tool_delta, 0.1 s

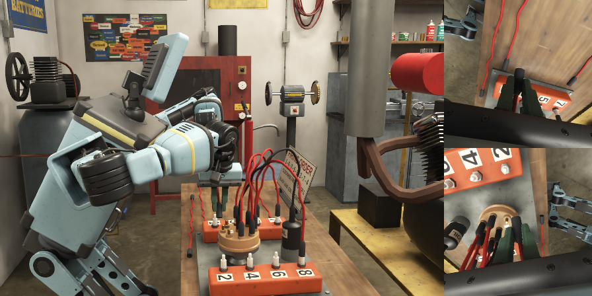R -11 396 1040, -3 98 20, -99 -1 -10, 14. L -46 431 1412, 7 98 -19, 98 -3 20, 14. Base. Camera 1407, 0 22 98, 100 1 0

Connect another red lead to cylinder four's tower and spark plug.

R516492503501489500486 L446495504500488499486 B500500500
